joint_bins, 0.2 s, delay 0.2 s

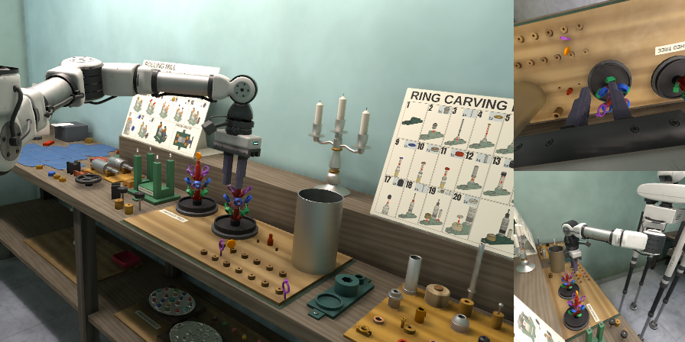R joints -37 101 90 94 76 92 -53, 753 -98 155, -7 2 -100, 7 100 1, 29. Torso joints 678. Camera -34 -705 461, 80 54 -27, 58 -81 7

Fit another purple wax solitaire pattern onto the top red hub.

130 128 129 127 127 130 129 66 128
